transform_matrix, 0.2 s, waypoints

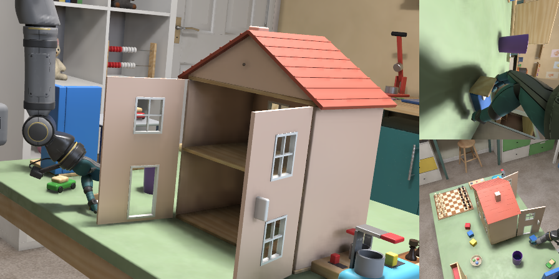R 194 409 677, 64 9 -76, -14 99 0, 58, tips 13 3 105, 18 74 105, 4 74 105. Camera 1268 -304 1085, -73 66 -19, 66 75 10
matrix: -0.755 -0.141 0.641 0.194 -0.108 0.990 0.090 0.409 -0.647 -0.001 -0.762 0.677; gripper: 0.058; thumb: 0.013 0.003 0.105; index: 0.018 0.074 0.105; middle: 0.004 0.074 0.105

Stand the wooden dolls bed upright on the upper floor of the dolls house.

matrix: -0.755 -0.141 0.640 0.197 -0.107 0.990 0.091 0.409 -0.647 0.000 -0.763 0.671; gripper: 0.055; thumb: 0.013 0.006 0.105; middle: 0.003 0.073 0.105
